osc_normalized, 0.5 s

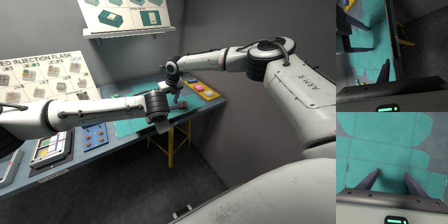R 636 -232 817, 23 2 -97, 10 -99 0, 92. L 488 -128 848, 50 -16 -85, -86 -8 -50, 16. Base. Head -22 44. Camera 144 -31 1253, 67 -27 -69, -38 -93 0

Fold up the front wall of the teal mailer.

[0.000, 0.000, 0.000, 0.000, 0.000, 0.000, -0.44, -0.009, -0.001, -0.007, 0.005, 0.038, 0.000, 1.00, 0.000, 0.000, 0.000, 0.000, 0.000]
